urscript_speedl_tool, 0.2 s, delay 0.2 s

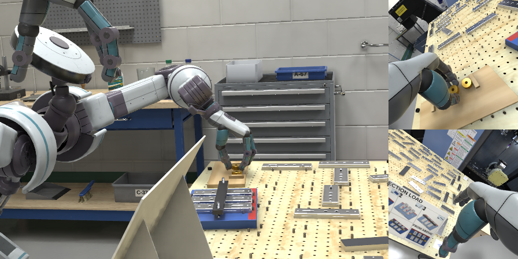R -191 78 904, 0 100 0, 98 0 -22, 119, tips 21 -14 152, 30 130 154, 6 130 155. L 100 481 1882, 0 100 0, -99 0 12, 19, tips 21 -37 153, 34 -76 155, 9 -77 154. Camera 521, -1 19 98, 100 6 0

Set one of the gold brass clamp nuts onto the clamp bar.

speedl(in_tool([0.000, 0.000, 0.000, 0.00, 0.00, 0.00]), a=5) # right
rq_move(0) # right
set_thumb([0.000, 0.000, 0.000]) # right
set_index([0.000, 0.000, 0.000]) # right
set_middle([0.000, 0.000, 0.000]) # right
speedl(in_tool([0.155, 0.012, -0.111, 0.00, 0.01, -0.34]), a=5) # left
rq_move(245) # left
set_thumb([0.000, 0.000, 0.000]) # left
set_index([0.000, 0.000, 0.000]) # left
set_middle([0.000, 0.000, 0.000]) # left
